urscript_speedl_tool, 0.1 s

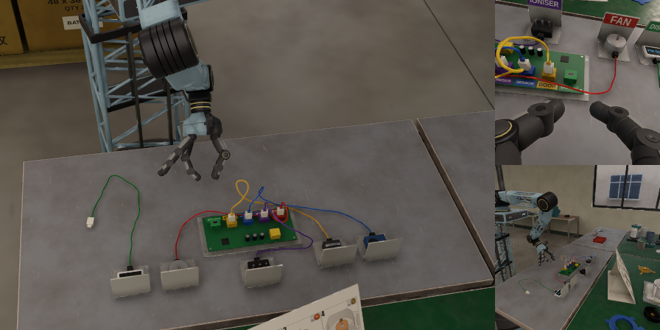R -60 1452 1289, 11 61 -78, -97 -10 -21, 30, tips 0 -28 176, 30 125 157, 0 25 178, -30 125 157. Camera 1569, 3 74 67, 100 -4 0

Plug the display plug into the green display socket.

speedl(in_tool([-0.030, 0.146, -0.025, 0.17, -0.84, -0.93]), a=5)
rq_move(205)
set_thumb([0.000, 0.000, 0.000])
set_index([0.000, 0.000, 0.000])
set_middle([0.000, 0.000, 0.000])
set_ring([0.000, 0.000, 0.000])
